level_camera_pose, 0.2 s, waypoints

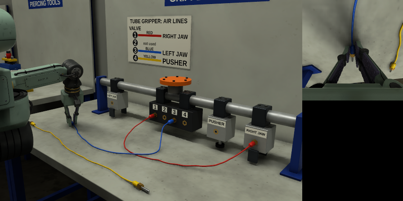R -352 419 1231, -13 97 22, -86 0 -51, 13. Base. Camera 1263, 0 26 97, 100 0 0
R412605558487597522414500449013 B500500500

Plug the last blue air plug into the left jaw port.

R413601558487597522414500449000
